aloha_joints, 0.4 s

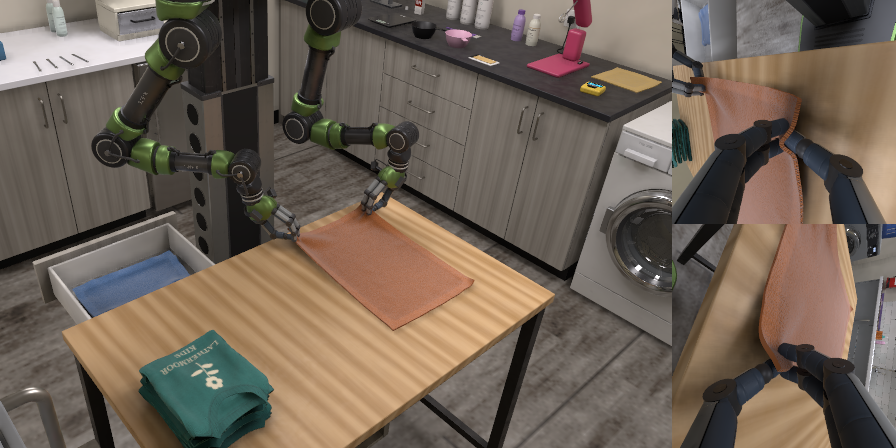R joints -41 -42 134 0 -80 6, 276 -65 858, 64 46 -62, 52 33 79, 0, tips 0 -6 143, 12 3 146, -12 2 145. L joints 17 -20 126 1 -109 -110, 301 198 857, -7 -66 -75, 1 75 -66, 0, tips 0 7 146, 12 -3 147, -12 -4 147. Torso joints 637. Base. Camera 1386 -947 1851, -61 57 -56, 66 75 5
[0.295, -0.347, 2.196, 0.011, -1.903, -1.917, 0.00, 0.000, 0.007, 0.146, 0.012, -0.003, 0.147, -0.012, -0.004, 0.147, -0.708, -0.741, 2.347, 0.006, -1.395, 0.105, 0.00, 0.000, -0.006, 0.143, 0.012, 0.003, 0.146, -0.012, 0.002, 0.145, 0.637, 0.000, 0.000, 0.000]

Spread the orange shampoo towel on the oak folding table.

[0.304, -0.359, 2.177, 0.001, -1.873, -1.929, 0.00, 0.000, -0.015, 0.133, 0.012, 0.015, 0.137, -0.012, 0.014, 0.138, -0.707, -0.695, 2.338, 0.012, -1.531, 0.105, 0.00, 0.000, 0.021, 0.126, 0.012, -0.020, 0.132, -0.012, -0.018, 0.133, 0.637, 0.000, 0.000, 0.000]
